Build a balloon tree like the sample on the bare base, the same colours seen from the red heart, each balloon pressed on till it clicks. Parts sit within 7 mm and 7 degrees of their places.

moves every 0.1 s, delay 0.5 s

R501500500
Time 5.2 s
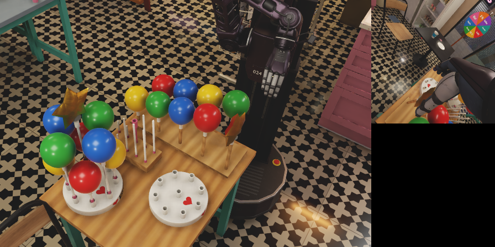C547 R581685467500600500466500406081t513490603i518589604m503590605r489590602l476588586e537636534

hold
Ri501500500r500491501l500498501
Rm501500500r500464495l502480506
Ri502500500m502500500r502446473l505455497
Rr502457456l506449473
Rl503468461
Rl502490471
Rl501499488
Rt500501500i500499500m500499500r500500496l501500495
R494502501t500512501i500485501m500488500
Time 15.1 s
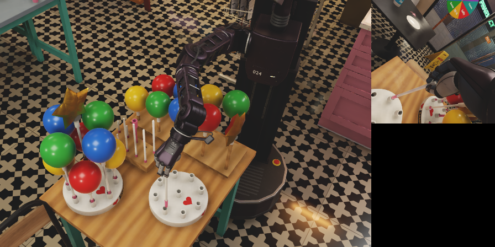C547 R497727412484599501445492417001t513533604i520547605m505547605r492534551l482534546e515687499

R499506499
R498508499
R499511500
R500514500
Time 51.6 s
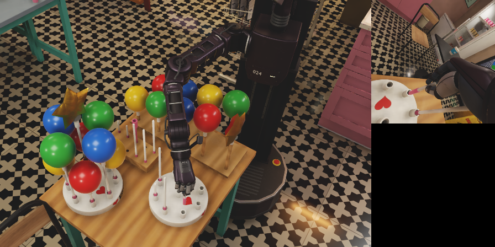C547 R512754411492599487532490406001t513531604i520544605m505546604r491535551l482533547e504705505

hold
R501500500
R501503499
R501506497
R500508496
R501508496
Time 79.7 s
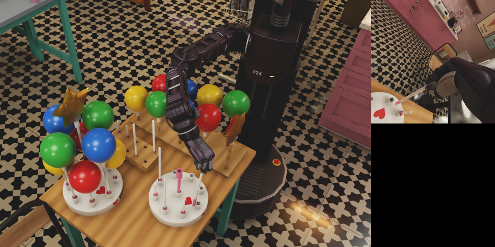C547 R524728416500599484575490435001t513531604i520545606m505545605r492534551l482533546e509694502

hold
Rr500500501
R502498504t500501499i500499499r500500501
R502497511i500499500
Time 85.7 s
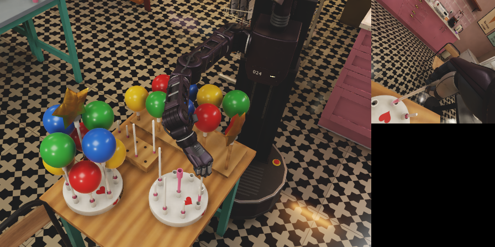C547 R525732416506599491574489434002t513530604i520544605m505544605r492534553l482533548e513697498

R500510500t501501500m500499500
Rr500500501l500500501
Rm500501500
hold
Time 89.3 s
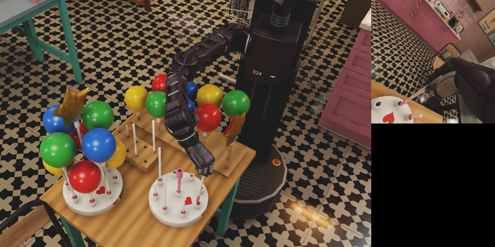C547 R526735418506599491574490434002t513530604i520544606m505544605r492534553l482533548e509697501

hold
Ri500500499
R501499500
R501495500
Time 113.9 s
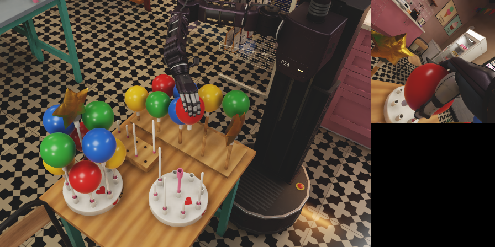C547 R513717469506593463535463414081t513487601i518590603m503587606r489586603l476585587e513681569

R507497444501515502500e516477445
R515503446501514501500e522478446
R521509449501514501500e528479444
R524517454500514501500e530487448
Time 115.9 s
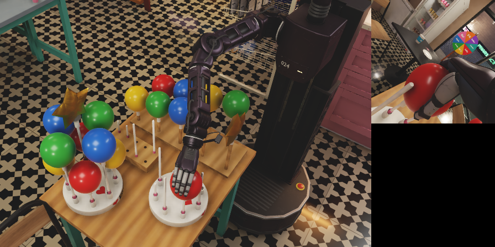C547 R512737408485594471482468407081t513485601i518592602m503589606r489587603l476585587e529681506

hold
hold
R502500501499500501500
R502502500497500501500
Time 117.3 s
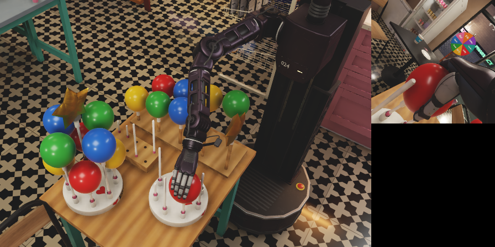C547 R511739407483593468482465408081t514483600i518593602m503589606r489587603l476585587e529684505

Rt497507502m502490501r500499500
R502505501
R503511502
R502513501
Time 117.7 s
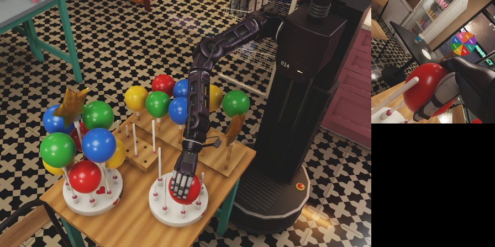C547 R511741407483593468482465408081t514483600i518593602m503589606r489587603l476585587e529685505

R501511500t497507501i498492502r501498500
R501514500
R501517499500500499500
R500518499t500505502i499490504m501488501r500496501
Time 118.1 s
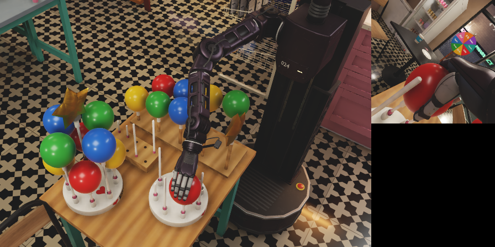C547 R512742407483593468482465408081t513483600i518593602m504589606r489587603l476585587e529686505

R500517500500500499500t502510503m500493500r500497501
hold
R499515499r501498501
hold
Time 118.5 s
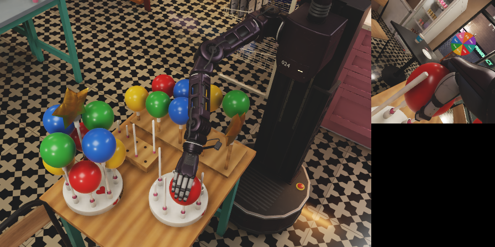C547 R512744407483593467482464408081t511485600i518594601m504591606r489589602l476585587e529688505

hold
hold
hold
hold
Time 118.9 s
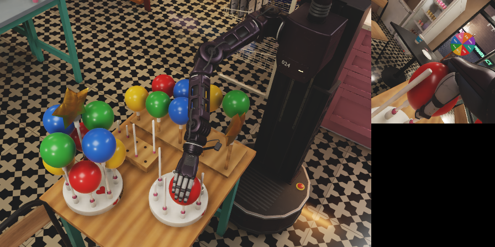C547 R512745408484593466482463409081t512487601i518598600m503592605r489591602l476585587e529691505

hold
R501508499
R502502499e500494499
R501496498e500491498
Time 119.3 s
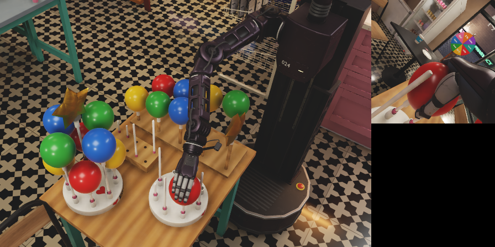C547 R512745408484593466482464409081t512487601i518598600m503592605r489592602l476585587e529690505

R501491499e499491499
R502488500t499509502i499487505e498493501
R502488501
hold
R501498500
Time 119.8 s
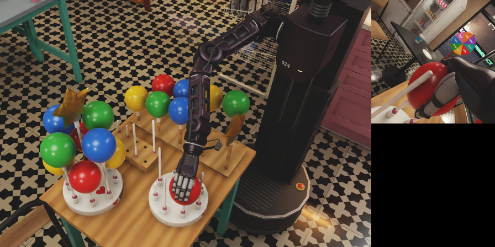C547 R512745408484593467482464408081t513487601i518598600m503592605r489592602l476585587e529689505

hold
hold
R502503501
R501507502499500499500
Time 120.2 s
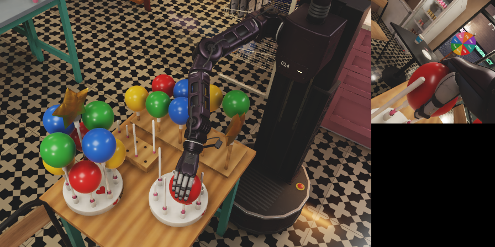C547 R512742407484593467482465408081t513486601i518597600m503592605r489591602l476585587e528686506

R501509502t498509502i499488504
R501507501
R502504500
hold
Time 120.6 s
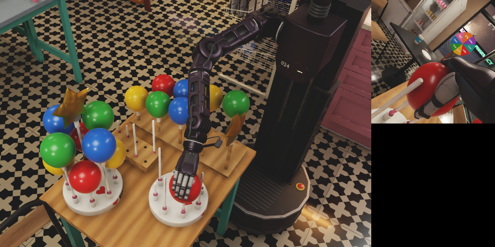C547 R512741407484593467482465408081t513486601i518597600m503592605r489591602l476585587e528685506

R502500500
hold
hold
Ri499491504
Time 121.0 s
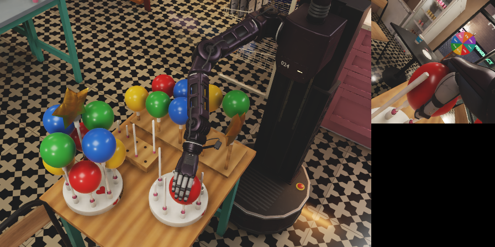C547 R512744408485593467481464409081t513486601i519596601m503592605r489591602l476585587e528688506

Rt499505501i499496502m501496501r500498500
Rt500499500i500499500m500499500r500499500
Rt500498499i500500499m500502499r500502499l500502499
Rt498496498i500502498m500504498r500504498l500505497
Rt500492495i500510493m500512491r501510493l500511492
Rt501486490i499513490m501513489r501513490l499514489
Rt499490493i499507495r500511492
Rt500495495i499501499m501504496l499507493
Rt500500499
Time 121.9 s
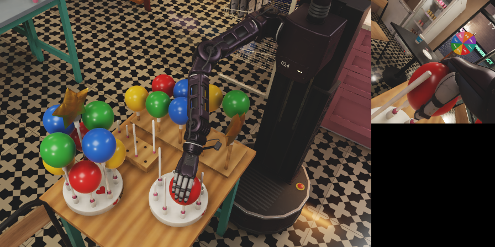C547 R512745408485593467481464409081t513485601i519597600m502594604r489592601l476586587e528689506

Rt501501500m500499501
hold
hold
R503491503
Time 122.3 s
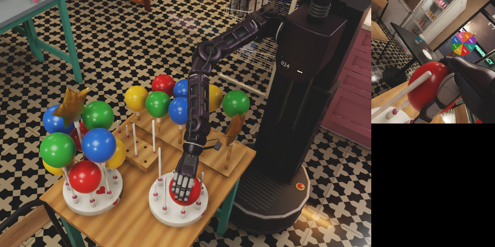C547 R513745408485593466481464409081t513472593i518608591m503607594r490605592l475599577e528689506

R504482507
R505474510
R506469512
R507465513500499501500
R506462514
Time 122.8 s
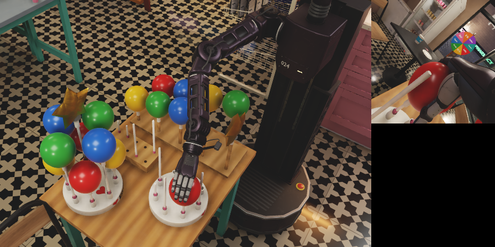C547 R512745408485593466481464409081t513472592i518607592m503607594r489607591l475603573e528689506

R500468514500499500500e493472515
R492478514500498499500e494477515
R480485518
R470490523500497500500
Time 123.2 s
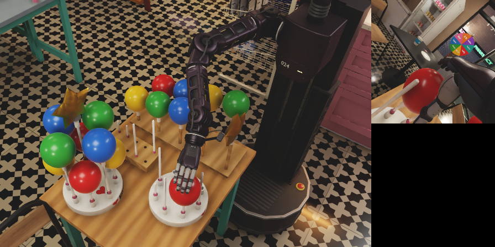C547 R514737410485593466481464409081t513472592i518607592m503607594r489607591l475603573e524683511

R462493529501497500500e491485525
R458494533500497500500e487498530
R459495535500496500500e484514536
R460498538500496500500
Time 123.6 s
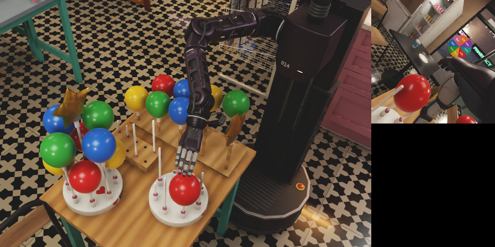C547 R514723417485593466483463408081t513472592i518607592m503607594r489607591l475603573e521672518

R462500540500496500500
R464500542500496501500
R466501544500496501500
R468502546500496501500
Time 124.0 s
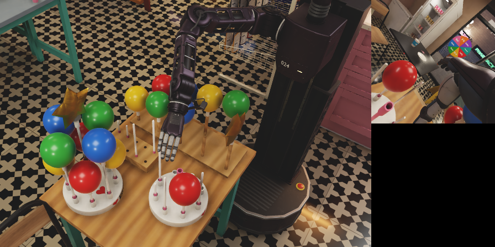C547 R499720429487593465487464408081t513472592i518607592m503607594r489607591l475603573e517668529

R470504548500496500500e498514532
R473505548500496500500e500509530
R477506548500496500500
R479507550500496501500
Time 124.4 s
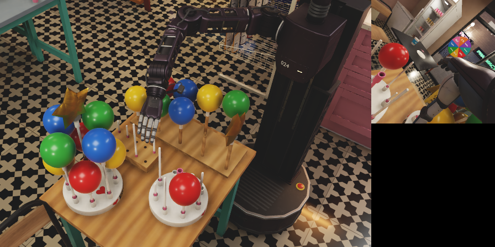C547 R483719446489593464491463407081t513472592i518607592m503607594r489607591l475603573e512679545

R481509553500497500500
R484510553500497500500
R487511553500496500500
R490512552500496500500
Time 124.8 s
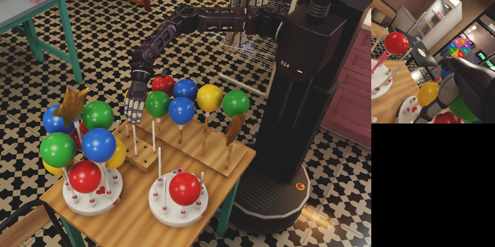C547 R471721466491593463496463407081t513472592i518607592m503607594r489607591l475603573e511685558

R494515553500497500500
R497517553501497500500
R500519552
R502522551
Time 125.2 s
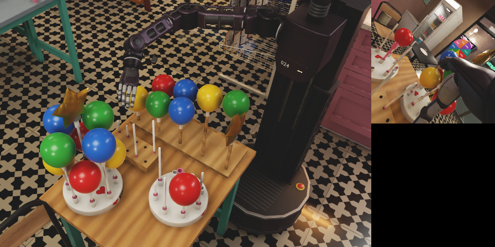C547 R463725488492592463501462407081t513472592i518607592m503607594r489607591l475603573e513689570

R505525546500500500500
R506527539
R505526527
R504522515
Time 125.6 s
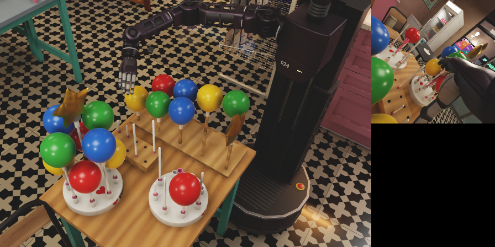C547 R460731510494592462506462408081t513472592i518607592m503607594r489607591l475603573e516691580

R503513505
R502505501
hold
hold
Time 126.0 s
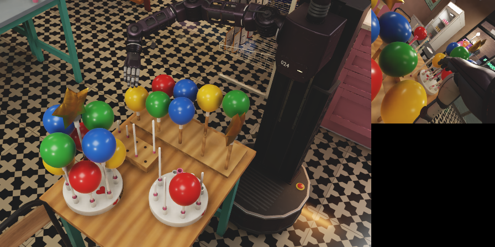C547 R462741529494592462506462408081t513472592i518607592m503607594r489607591l475603573e520692590

R501509495t500502503i500497503m500498502r500497502l501498502
R502518492t500509506i500494504m500497502
R501523489t500501501i500497502m500498502
R500522490t500510505i500493504m500496502
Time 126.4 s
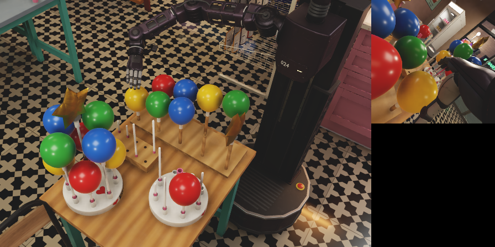C547 R463747533494592462506462408081t513472592i518607592m503607594r489607591l475603573e521693590

R500520491t501526509i500485506m500491503e500519487
R501516492t500497499i500502499m500501500e502518490
R501510496
R501504498t500483491i500508496m500505498
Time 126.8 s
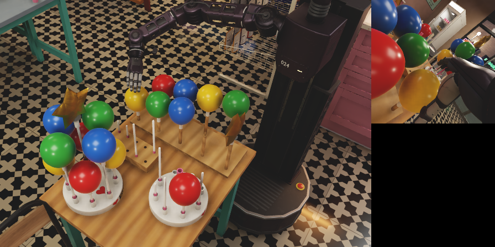C547 R463751532494592462506462408081t513475595i518604595m503605596r489605592l475601575e520695589

Rt500493496i500503498
Rt500499498
Rt500501500i500499500
hold
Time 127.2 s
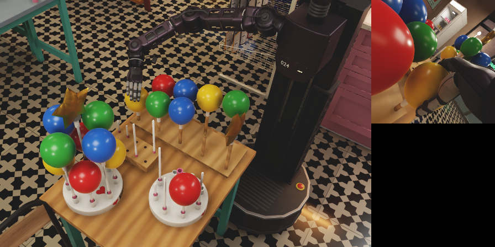C547 R463759528494592462506462408081t513489602i518597598m504599598r489604593l476601575e520702584

R501499500
hold
hold
R501499500t500503502i500496503m500495503r500496503l501497503
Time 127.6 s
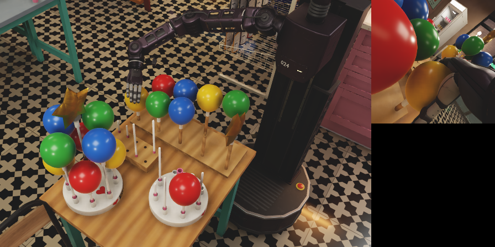C547 R463761528494592462506462408081t513474594i518604595m503604596r489604593l476601575e520703583

hold
Rt500503502i500496503m500495503r500495503l501497503
Rt500503502i500496503m500496503r500495503l500496503
Ri500496503m500496503r500496503l500496504
Rt500502502i500495503m500496503r500496503l500496504
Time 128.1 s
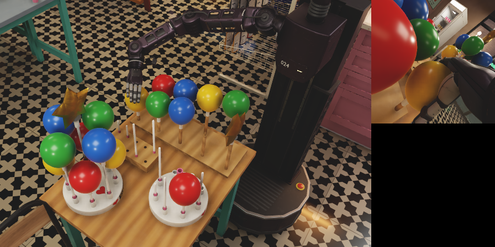C547 R463761528494592462506462408081t513475594i518603595m503604596r489604593l476601575e520703583

Rt500503502i500499500m500495503r500496503l500495504
R501500500t500504502m499500500r500495503
Rt500502501i500498501m500499500r500495503l500495503
Rt500505501i500495502m500497500
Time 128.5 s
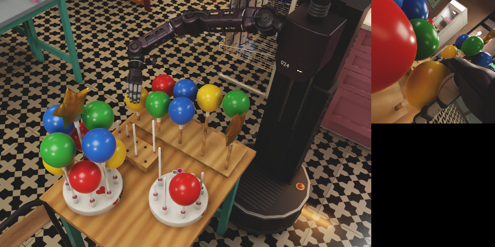C547 R463761528494592462506462408081t513479597i518599598m504598600r489599597l477597579e520703583

Rt500509503i500492503m500495501
Rt500511503i500492503r500499500
Ri500492503m500494502r500498500l500499501
Rt500509503i500491504
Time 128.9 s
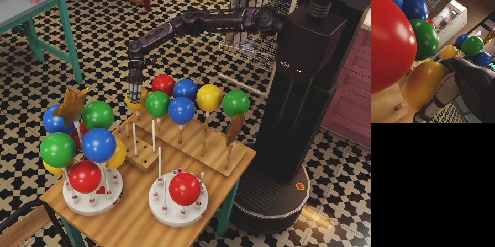C547 R463760528494592462506462408081t513482599i518596600m503595603r489594601l476591584e520703583

Rm501493502r500497501
hold
Rm500495501
R501496499
R501486499
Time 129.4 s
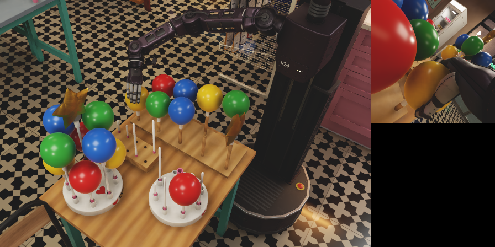C547 R463760528494592462506462408081t513488601i518594601m503594602r489590602l476588585e520703583

R501473499e502491511
R502462499e502486514
R501454498e502483513
R500448494e502480510
R499446486
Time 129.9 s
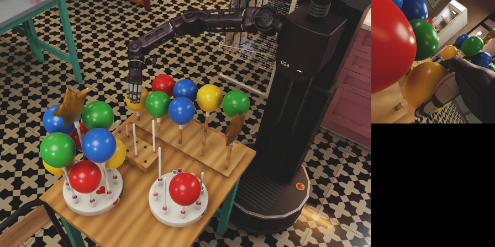C547 R463760528494592462506463407081t513488602i518592602m503592604r489588603l476587586e520703583

R498448476500501500500t498507501i499494502
R498454467500503500500
R499458460500507500500
R502463454500510500500
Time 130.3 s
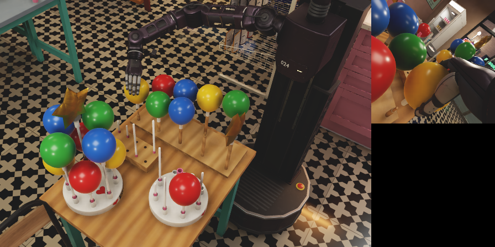C547 R462746528494592462506463407081t513489602i518592602m503592604r489588603l476587586e520697588

R503467452500512500500
R505470450500513500500
R507474448500513500500
R510478447500513500500
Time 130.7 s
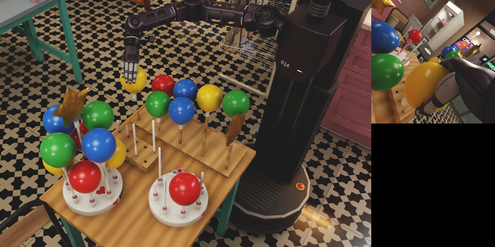C547 R461725519493593463505463407081t513490602i517592602m503592604r489588603l476587586e519692587

R512481447500513500500e493492469
R514483446500513500500e494489466
R516486446499513500500
R519490446499513499500t499505501i500495502r500499500
